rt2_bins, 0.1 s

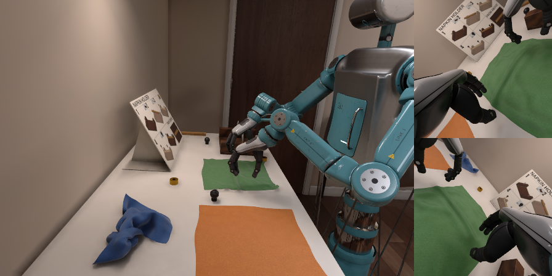R 469 -124 66, -1 0 -100, 95 30 -1, 45, tips 15 17 124, 21 76 125, 4 77 125. L 471 85 66, 0 -1 -100, -95 32 0, 45, tips 15 -17 125, 21 -76 126, 4 -76 126. Base. Camera 605 895 436, 0 -95 -30, -100 -2 4

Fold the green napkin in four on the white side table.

0 132 128 127 128 127 115 135 128 128 128 128 128 128 128 128 128 132 129 128 129 128 142 137 128 128 128 128 128 128 128 128 128 128 128 128
